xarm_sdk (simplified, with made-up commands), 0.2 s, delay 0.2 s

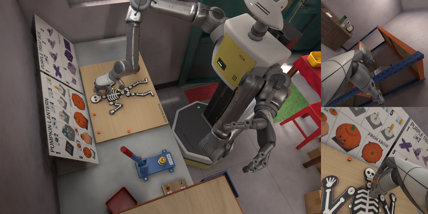R 715 -293 53, 4 -2 -100, 90 -44 4, 2, tips 17 37 122, 19 63 124, 7 48 68, -11 46 60. L 555 378 575, 99 -14 -3, -14 -99 8, 104, tips 9 10 133, 25 -112 135, 7 -113 135, -11 -113 131. Base. Camera 899 434 1108, -34 -40 -85, -85 51 11
right.set_servo_cartesian([715.1, -292.6, 53.1, 177.5, 0.0, 63.8])
right.set_gripper_position(18)
right.move_thumb(17.5, 37.2, 122.0)
right.move_index(18.7, 62.8, 123.6)
right.move_middle(7.3, 48.3, 67.9)
right.move_ring(-10.7, 46.2, 60.1)
left.set_servo_cartesian([554.9, 378.3, 574.6, 108.6, -85.4, 63.4])
left.set_gripper_position(850)
left.move_thumb(8.8, 9.9, 133.1)
left.move_index(24.9, -112.5, 134.8)
left.move_middle(6.5, -112.5, 135.3)
left.move_ring(-11.4, -113.2, 131.3)
base.move(0.0, 0.0, 0.0)

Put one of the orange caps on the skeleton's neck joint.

right.set_servo_cartesian([715.0, -293.0, 41.1, 177.6, 0.0, 63.8])
right.set_gripper_position(0)
right.move_thumb(17.5, 43.8, 120.1)
right.move_index(19.8, 56.4, 120.0)
right.move_ring(-10.7, 45.8, 60.4)
left.set_servo_cartesian([555.2, 378.3, 574.4, 108.1, -85.4, 64.0])
base.move(0.1, -0.2, 0.0)
